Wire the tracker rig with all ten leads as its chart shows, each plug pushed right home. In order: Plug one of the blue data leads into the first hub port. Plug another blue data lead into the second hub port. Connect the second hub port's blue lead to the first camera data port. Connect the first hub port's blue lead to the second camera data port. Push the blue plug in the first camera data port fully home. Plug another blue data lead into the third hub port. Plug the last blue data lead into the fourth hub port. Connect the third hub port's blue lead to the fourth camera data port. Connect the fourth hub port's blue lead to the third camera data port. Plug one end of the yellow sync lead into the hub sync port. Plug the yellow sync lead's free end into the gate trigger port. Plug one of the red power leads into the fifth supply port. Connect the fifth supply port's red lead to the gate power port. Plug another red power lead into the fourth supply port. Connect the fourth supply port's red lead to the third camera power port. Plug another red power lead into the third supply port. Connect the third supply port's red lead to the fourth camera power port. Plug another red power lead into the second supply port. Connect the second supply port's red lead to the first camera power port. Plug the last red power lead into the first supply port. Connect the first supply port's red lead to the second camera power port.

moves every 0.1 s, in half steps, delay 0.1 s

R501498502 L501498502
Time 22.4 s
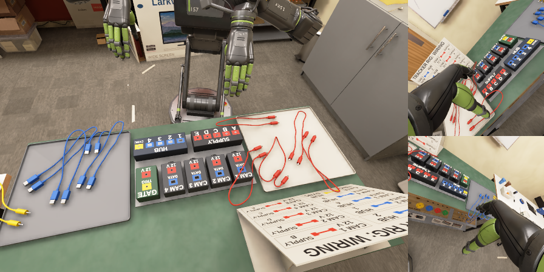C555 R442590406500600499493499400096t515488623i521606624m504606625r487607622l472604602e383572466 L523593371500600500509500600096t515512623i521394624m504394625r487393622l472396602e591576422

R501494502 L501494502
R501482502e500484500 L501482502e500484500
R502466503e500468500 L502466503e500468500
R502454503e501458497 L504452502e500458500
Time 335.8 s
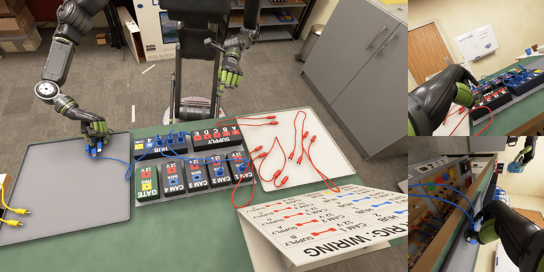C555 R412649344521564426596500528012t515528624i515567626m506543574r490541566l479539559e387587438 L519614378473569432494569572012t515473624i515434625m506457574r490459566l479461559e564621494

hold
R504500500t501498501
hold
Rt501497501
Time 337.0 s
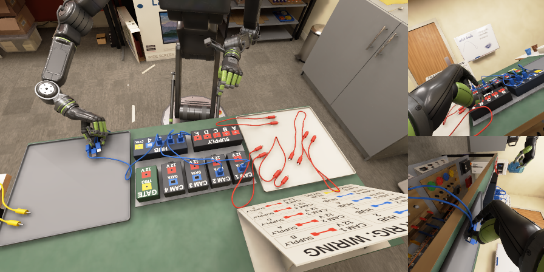C555 R412649344521564426596500528007t515528624i516557627m506543574r490541566l479539559e387587438 L519614378473568432494569572012t515473624i515434625m506457574r490459566l479461559e564621494

Rt502522494i503480491r500500497
Ri504480491m500500497l501500497
Rm500500497r500500497
R504498500m500500497r500500497l501501497
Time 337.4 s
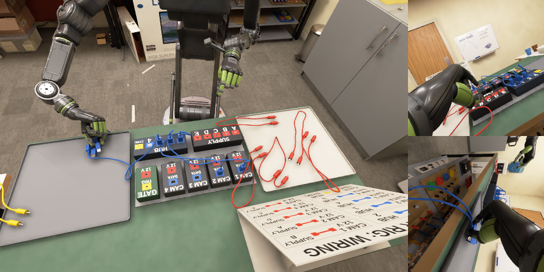C555 R412649344521564426596500528005t514529624i516555626m506543571r490541563l479539557e387587438 L519614378473569432494569572012t515473624i515434625m506457574r490459566l479461559e564621494

R504492500m500500497e496492498
R502484499m500500497r500500497l500500498e491488501
R502474499m500500497l500500498e489488505
R501468502e484486508
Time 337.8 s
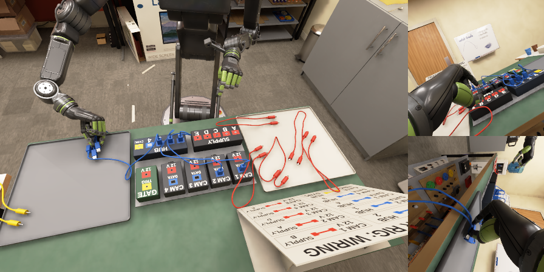C555 R412647343521564427596500528005t514529625i516555626m506543567r490540560l479540554e386586438 L519615378474569432494569572012t515473624i515434625m506457574r490459566l479461559e564621494

R501464502m500500497r500501498l500501498
R502472503
R504480502
Rm500501498r499501498l500501499
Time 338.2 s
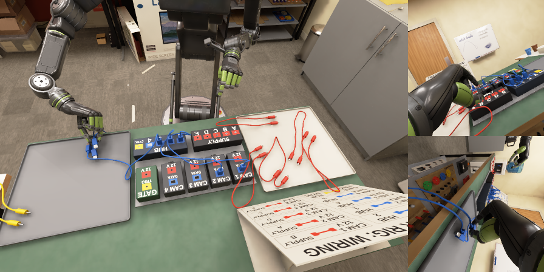C555 R412641344521565427596500528005t514529625i516555626m506544564r490541557l479540552e382583439 L519614378473569432494569572012t515473624i515434625m506457574r490459566l479461559e564621493

R500494500
hold
hold
hold
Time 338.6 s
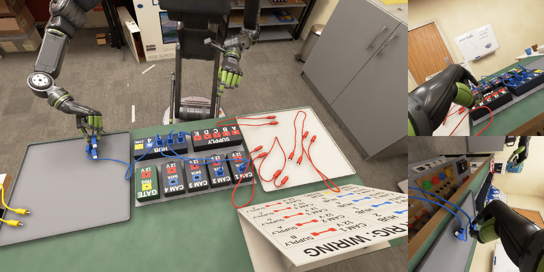C555 R412640343521564427596500528005t514529625i516555626m506545563r490542556l478541551e382582439 L519615378473569432494569572012t515473624i515434625m506457574r490459566l479461559e564621493

hold
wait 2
L502498499
R506492501503506501500 L493498485498504497500e515502472
R510486501506512501500 L484500467497510492500
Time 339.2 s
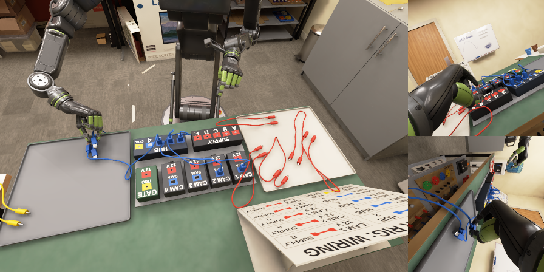C555 R412640343520565427597500526005t514529625i516555626m506545563r490542556l478541551e382582440 L518615377473569432496569572012t515473624i515434625m506457574r490459566l479461559e565622491

R514476500510520501500 L473500441494516487500
R518468498513526502500 L460500421492520484500
R521462496515530502500 L454500411490522480500
R522462498516532499500 L453500409489524479500
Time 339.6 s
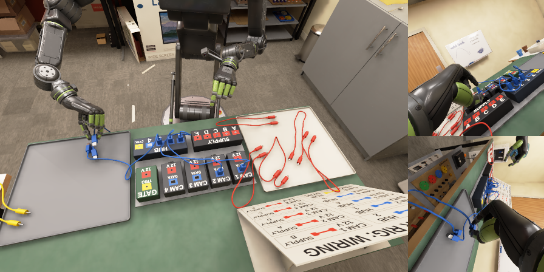C555 R414636343508571430599500511005t514530625i516555626m506545563r490542556l478541551e379579442 L511615363472568432511572568012t515473624i515434625m506457574r490459566l479461559e569623475

R522462498516532499500 L453500409488526481500
R523462500517532497500 L455500408488526481500
R522460498517532497500 L456500410487526482500
R521462499517532497500e496454482 L457500416486524485500
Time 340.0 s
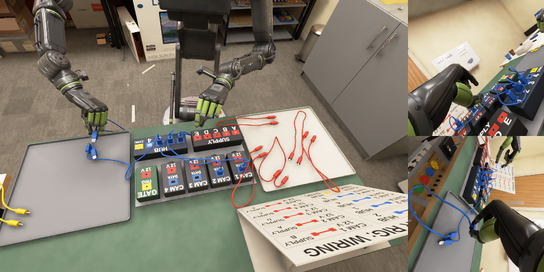C555 R418628343492579439599499487005t514530625i516555626m506545563r490542556l478541551e375570442 L500616342471567432535574558012t515473624i515434625m506457574r490459566l479461559e573618448

R521466499516532495500e499458479 L467498436490518487500
R521474499516532492500 L479498459493514493500
R522482498516534492500 L491498482495508496500
R522488498514534492500
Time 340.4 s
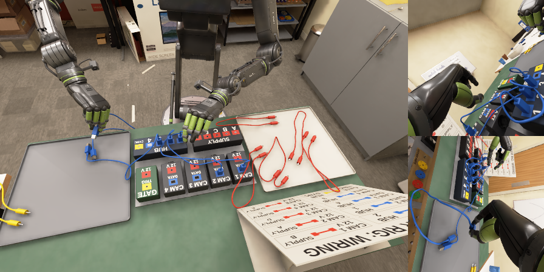C555 R422622342481587454592499460005t514530625i516555626m506545563r490542556l478541551e375561437 L494616329467565431548574547012t515473624i515434625m506457574r490459566l479461559e573608429

R521494499514532492500 L501498502
R520496497514532492500
R518496496513534490500
R517496497512534488500
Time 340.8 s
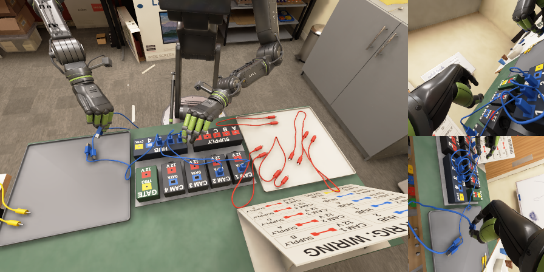C555 R426622342478592468579498438005t514530625i516555626m506545563r490542556l478541551e378561433 L494616329467565431548574547012t515473624i515434625m506457574r490459566l479461559e573608429

R518496498512532488500
R518496498512532488500
R518496498510532486500
R518496498510532486500
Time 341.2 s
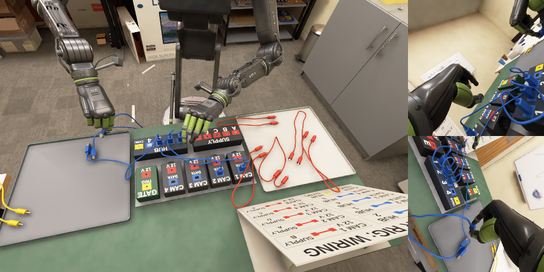C555 R430622341481596481561497421005t514530625i516555626m506545563r490542556l478541551e380562430 L494616329467565431548574547012t515473624i515434625m506457574r490459566l479461559e573608429

R518498498508532486500
R517498497506532487500e514502484
R518496498506532487500
R516496499505532485500
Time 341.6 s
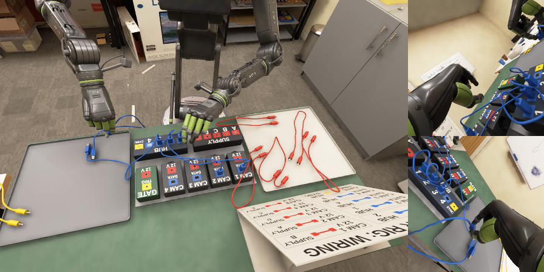C555 R433622341488599491540497408005t514530625i516555626m506545563r490542556l478541551e383563427 L494616329467565431548574547012t515473624i515434625m506457574r490459566l479461559e573608429

R516498499505532485500
R518496498504532483500
R518498498502532485500
R519498500502532485500
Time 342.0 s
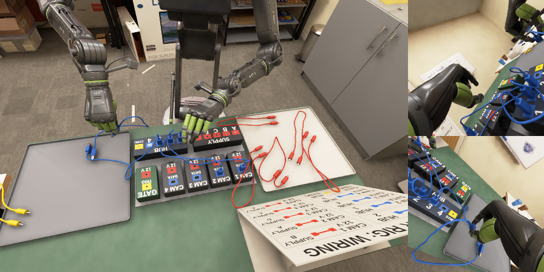C555 R437622340497600496519496402005t514530625i516555626m506545563r490542556l478541551e385565426 L494616329467565431548574547012t515473624i515434625m506457574r490459566l479461559e573608429

R519498500499532484500
R519498500499532484500
R519498500499532484500
R519496500498532485500
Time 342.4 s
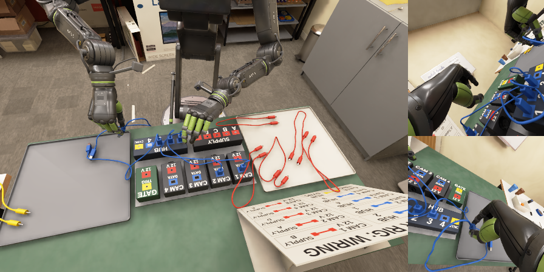C555 R441622340510599495491496401005t514530625i516555626m506545563r490542556l478541551e387569425 L494616329467565431548574547012t515473624i515434625m506457574r490459566l479461559e573608429

R518498503496532486500
R518498503496532486500
R520500502496532486500e515514493
R521498499493532485500e516514492
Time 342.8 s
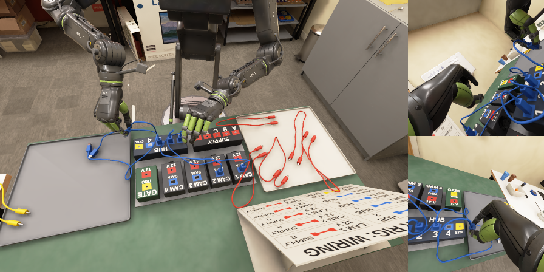C555 R446622339519597488466496406005t514530625i516555626m506545563r490542556l478541551e390573424 L494616329467565431548574547012t515473624i515434625m506457574r490459566l479461559e573608429

R520498502493532485500e517518494
R520500502492534486500e519520493
R518500503490534487500e522524494
R521500503491532489500t504521493r500501500e524524492
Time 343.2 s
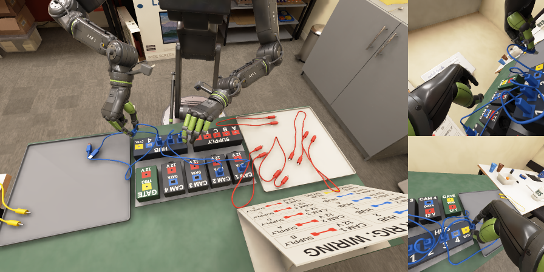C555 R449622339525594478446495416005t514530625i516555626m506545563r490542556l478541551e393576423 L494616329467565431548574547012t515473624i515434625m506457574r490459566l479461559e573608429

R520498502491532489500
R520498502488532488500
R521500503488532488500
R521502503489532490500
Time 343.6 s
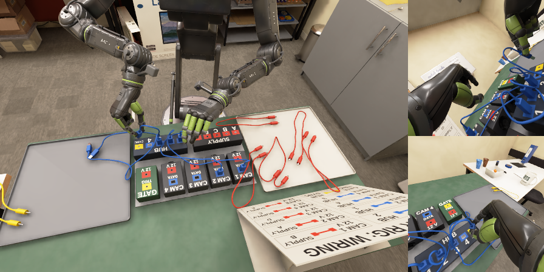C555 R454622339527589464427495432005t514530624i516555626m506545563r490543556l478541551e398581422 L494616329467565431548574547012t515473624i515434625m506457574r490459566l479461559e573608429

R515504502488532491500
R514510503486532492500
R510514505485532495500
R508514505485534495500e539522495
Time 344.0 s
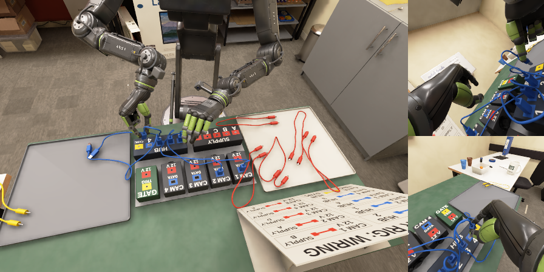C555 R457624339521583448411495455005t514530624i516556626m506545563r490543556l478541551e408589421 L494616329467565431548574547012t515473624i515434625m506457574r490459566l479461559e573608429

R508514505485532495500e541518494
R508516505486530497500e540520496
R507512503489522497500
R504506502493516497500
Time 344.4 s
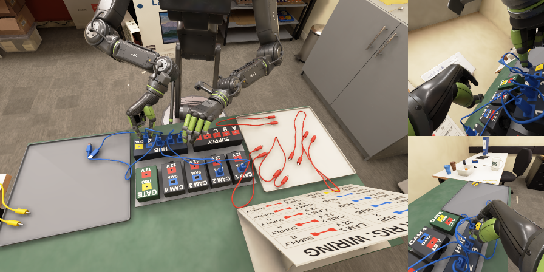C555 R458627339512577437403495475005t514530624i516556626m506545563r490543556l478541551e414592420 L494616329467565431548574547012t515473624i515434625m506457574r490459566l479461559e573608429

hold
hold
hold
hold
hold
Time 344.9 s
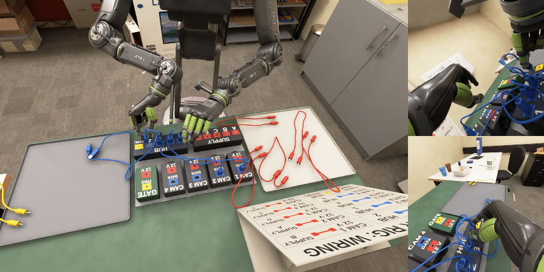C555 R458627339510576435402495480005t514530624i516556626m506545563r490543556l478541551e417594420 L494616329467565431548574547012t515473624i515434625m506457574r490459566l479461559e573608429

L507496519
L513496539499496503500
L516496556499492506500
L517494562499488510500
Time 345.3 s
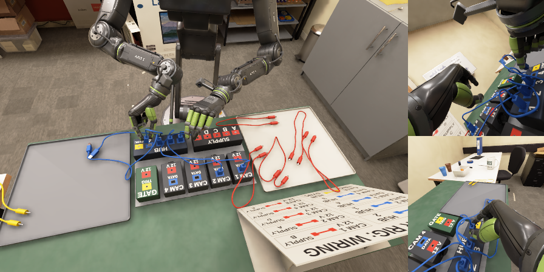C555 R458627338510576435402495479005t514530624i516556626m506545563r490543556l478541551e417593420 L496616336468564430545575548012t515473624i515434625m506457574r490459566l479461559e574613437

L513494551498480513500
L508498532498476515500
L504500518498478513500
Rt503519494 L502500511498484508500
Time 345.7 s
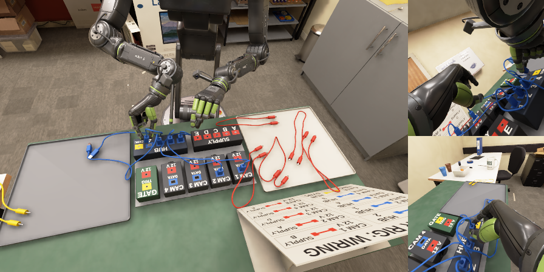C555 R458627339510576435402495479005t514530624i516556626m506545563r490543556l478541551e417593420 L499615344472560425531579553012t515473624i515434625m506457574r490459566l479461559e566620450

L501500506498492504500
hold
hold
hold
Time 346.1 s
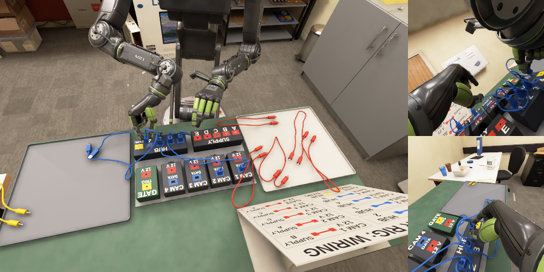C555 R458627339510576435402495479005t514530624i516556626m506545563r490543556l478541551e417593420 L499615345474559423526580553012t515473624i515434625m506457574r490459566l479461559e559623457

R501498502
hold
R501502502494506499500
R500510504488512496500
R501516506484516493500
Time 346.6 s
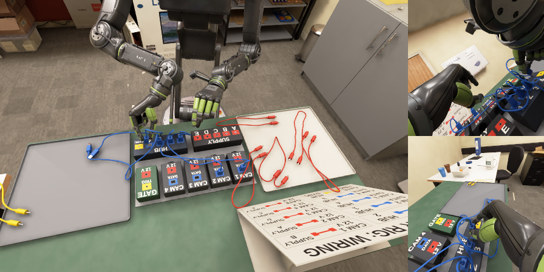C555 R458628339508573432401496484005t514530624i516556626m506545563r490543556l478541551e419595420 L499615345474559423526580553012t515473624i515434625m506457574r490459566l479461559e559623457

R500516504482516494500
R501510502488512496500
R501502502
hold
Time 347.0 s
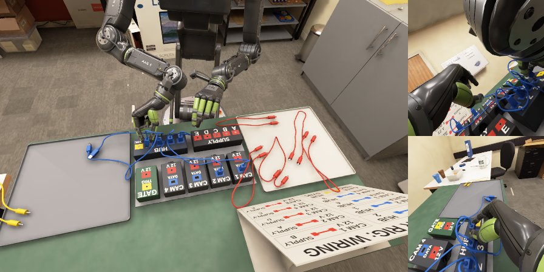C555 R458631339505566425400499493005t514530624i516556626m506545563r490543556l478541551e422598422 L499615345474559423526580553012t515473624i515434625m506457574r490459566l479461559e559623457

hold
hold
Re503506505
R501500502 Le504498495
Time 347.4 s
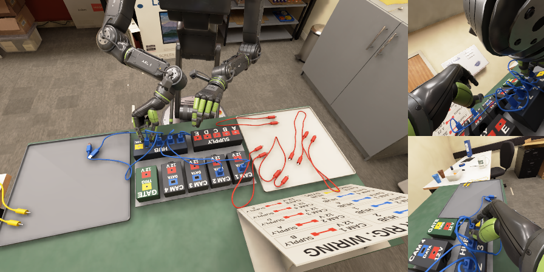C555 R458631339505566425400499493005t514530624i516555626m506545563r490543556l478541551e421598422 L499615345474559423526580553012t515473624i515434625m506457574r490459566l479461559e559623456

R503502501e508512509
R504504500e511514510
R504506500e510512508
R503508501
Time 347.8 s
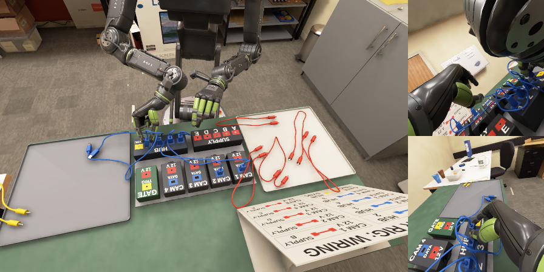C555 R459631339505566425400499493005t515530624i516556626m506545563r490543556l478541551e423600423 L499615345474559423526580553012t515473624i515434625m506457574r490459566l479461559e559623456

R503510501
R501512502
R501512502 L500498500
Rt501519494i503479491
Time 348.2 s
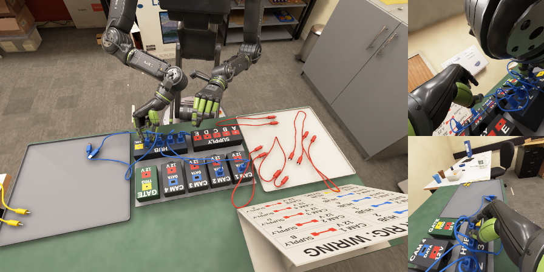C555 R459631338505566425400499493005t515530624i517555626m506545563r490543556l478541551e424601424 L499615345474559423526580553012t515473624i515434625m506457574r490459566l479461559e559623456

hold
hold
hold
Rt505519494
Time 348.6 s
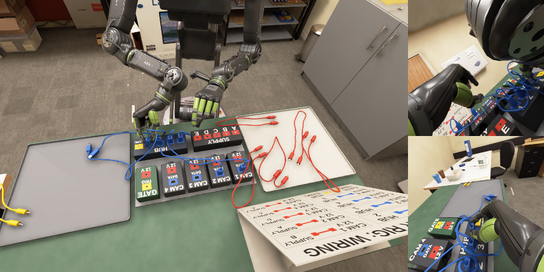C555 R459631338505566425400499493004t511531624i520554626m506545562r490543556l478541551e424601424 L499615345474559423526580553012t515473624i515434625m506457574r490459566l479461559e559623456

Rt507519494
hold
hold
Rt508519494
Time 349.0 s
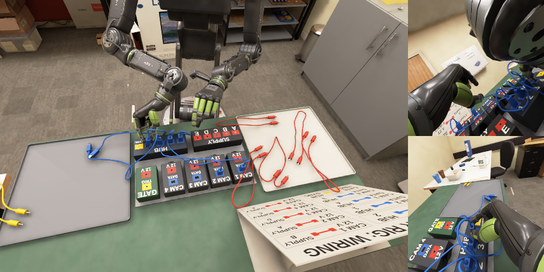C555 R459631338505566425400499493004t511531624i520554626m506545562r490543556l478541551e424601424 L499615345474559423526580553012t515473624i515434625m506457574r490459566l479461559e559623456

hold
hold
hold
hold
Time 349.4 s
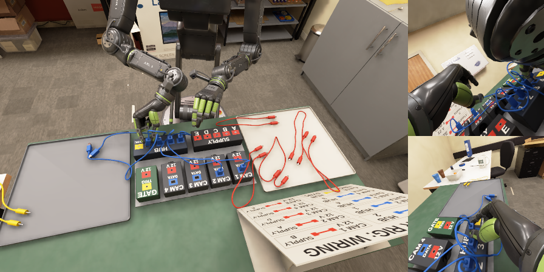C555 R459632338505566425400499493004t514530624i520555626m506545562r490543556l478541551e424601424 L499615345474559423526580553012t515473624i515434625m506457574r490459566l479461559e559623456

Rt507520494
hold
hold
hold
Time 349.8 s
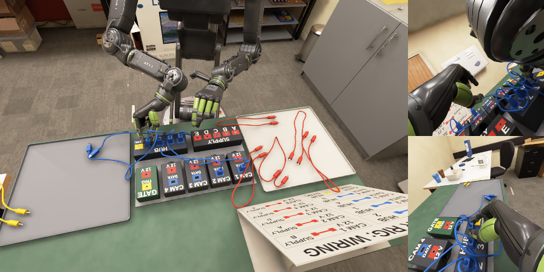C555 R459632338505566425400499493005t515530624i520555626m506545562r490543556l478541551e424601424 L499615345474559423526580553012t515473624i515434625m506457574r490459566l479461559e559623456

hold
hold
hold
hold
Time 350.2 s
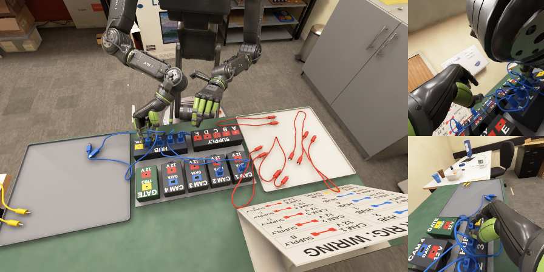C555 R459632338505566425400499493005t515530625i520555626m506545562r490543556l478541551e424601424 L499615345474559423526580553012t515473624i515434625m506457574r490459566l479461559e559623456

Rt506520494i500479491
hold
R501498502
R503488501
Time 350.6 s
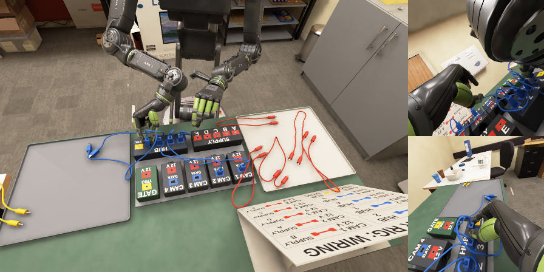C555 R459632338505566425400499493005t517530625i518555626m506545562r490543556l478541551e424601424 L499615345474559423526580553012t515473624i515434625m506457574r490459566l479461559e559623456

R501482502
R501486502
hold
Rt501520494i503480491
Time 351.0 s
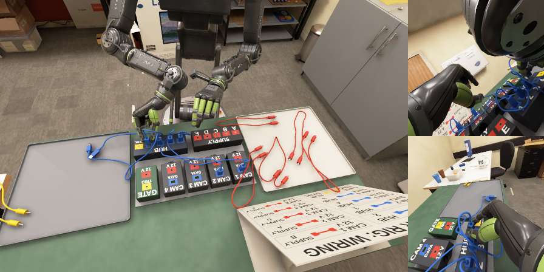C555 R459630338505567426400499493005t519530625i517555626m506545562r490543556l478541551e423600424 L499615344474559423526580553012t515473624i515434625m506457574r490459566l479461559e559623456

hold
R498498501502494503500
R497500502508486509500t500520494
R498500504513480513500
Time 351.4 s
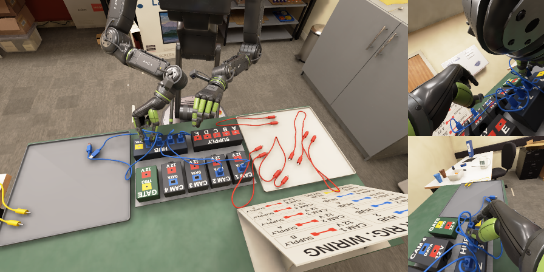C555 R459630338506569428401496488005t519529625i516554626m506545562r490543556l478541551e422600424 L499615344474559423526580553012t515473624i515434625m506457574r490459566l479461559e559623456

R498500504515478517500
R498500504510482513500t499521493
hold
R499500503501498502500
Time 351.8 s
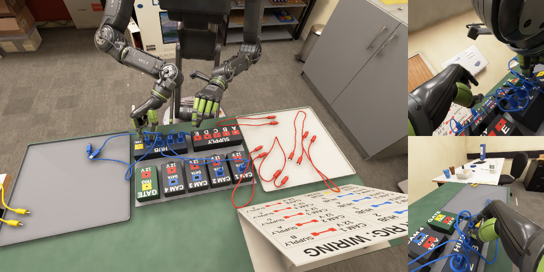C555 R458631339508574434404489475005t518529625i516555626m506545562r490543556l478541551e419599424 L499615345474559423526580553012t515473624i515434625m506457574r490459566l479461559e559623456

hold
hold
R500498500
R500500500t500520494
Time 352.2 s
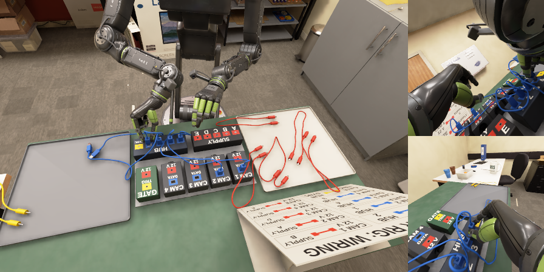C555 R458631339508575434404488475005t517530625i516555626m506545562r490543556l478541551e418598424 L499615345474559423526580553012t515473624i515434625m506457574r490459566l479461559e559623456

R501504502
R501506502499500503500
R501510502
R499512503t499520493
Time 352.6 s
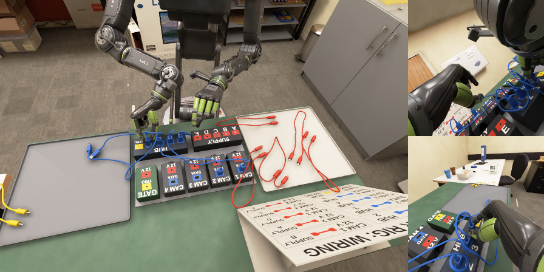C555 R459632339507574433404487475005t517529625i516554626m506545562r490543556l478541551e419599424 L499615345474559423526580553012t515473624i515434625m506457574r490459566l479461559e559623456

R499514503
hold
R497514502
hold
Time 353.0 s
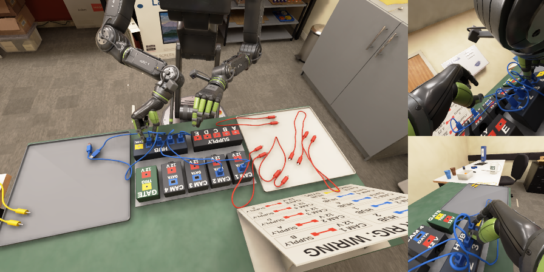C555 R459632339508574433404487475006t516528625i516553625m506545562r490543556l478541551e419599424 L499615345474559423526581553012t515473624i515434625m506457574r490459566l479461559e559623456

hold
R497508502
R497504502
R497498502503500493500e493494497
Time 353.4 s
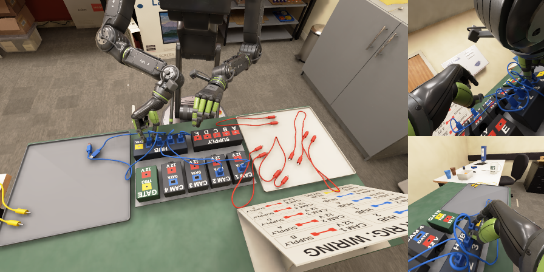C555 R459632339508574433404487475006t515528625i516553625m506545562r490543556l478541551e419599424 L499615345474559423526580553012t515473624i515434625m506457574r490459566l479461559e559623456

R497494502503500486500
R499494503505500485500
R500494504503500486500
hold
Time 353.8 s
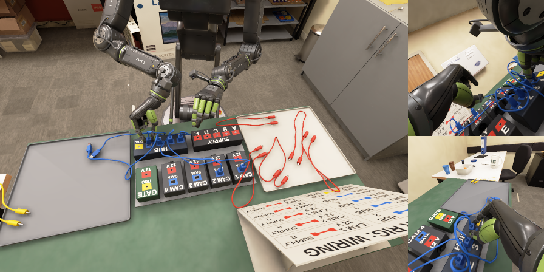C555 R459631339515575436403498475005t512529624i516553625m506545562r490543556l478541551e417598424 L499615344474559423526580553012t515473624i515434625m506457574r490459566l479461559e559623456

hold
hold
hold
R501496502
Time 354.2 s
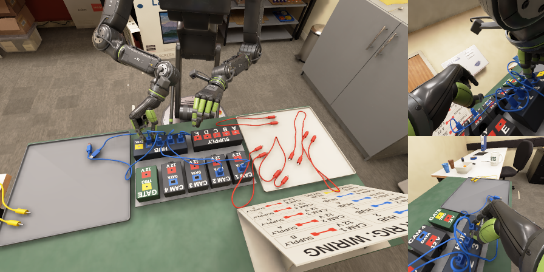C555 R459631339516575436403499475005t512529624i516553625m506545562r490543556l478541551e417598425 L499615345474559423526580553012t515473624i515434625m506457574r490459566l479461559e559623456

hold
Rt504518495i503484493
Rt504517496i503485494
Rt504516496i503486494
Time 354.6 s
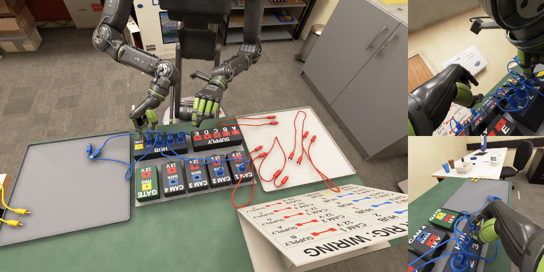C555 R459631339516575435403499475006t512529624i516554625m506545562r490543556l478541551e417598424 L499615345474559423526580553012t515473624i515434625m506457574r490459566l479461559e559623456

Ri502487495
Rt503515496
hold
hold
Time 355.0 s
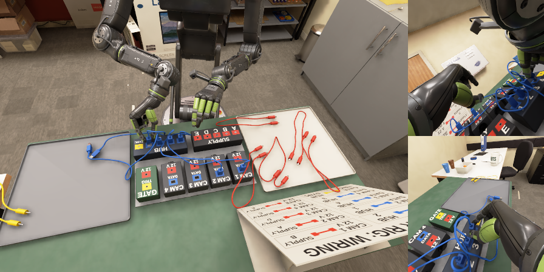C555 R459631339516575435403499475006t513529625i517554626m506545562r490543556l478541551e417598424 L499615345474559423526580553012t515473624i515434625m506457574r490459566l479461559e559623456

R498498501503512489500t504514497i502487495
R498498501503522479500
R498500501502526477500
R497500502501524478500
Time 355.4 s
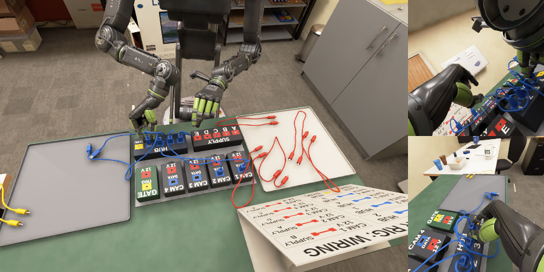C555 R458631339516574435401511488006t514529625i516554626m506545562r490543556l478541551e420600424 L499615345474559423526580553012t515473624i515434625m506457574r490459566l479461559e559623456

R499498503500514486500t502514496
hold
hold
R498498501
